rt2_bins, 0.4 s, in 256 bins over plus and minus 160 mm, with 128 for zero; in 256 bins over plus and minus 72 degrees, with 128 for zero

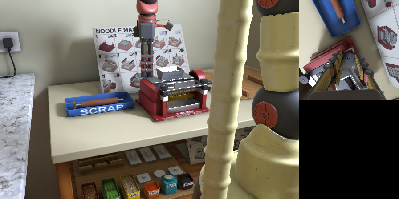R 601 110 134, -2 0 -100, 93 -36 -2, 34. Camera -359 430 432, 87 -30 -38, -32 -95 0

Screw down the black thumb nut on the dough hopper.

0 128 128 128 128 128 204 215
